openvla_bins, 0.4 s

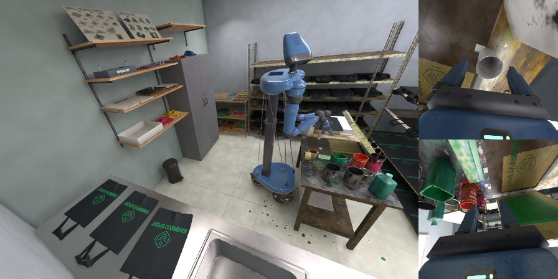R 1168 -64 1446, 63 76 16, 44 -52 73, 46. L 1341 -100 1803, 12 84 52, 29 -53 80, 88. Base. Camera 1116, -13 -84 -52

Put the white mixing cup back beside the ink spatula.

128 128 128 128 128 128 125 133 141 137 124 102 111 240 128 128 128
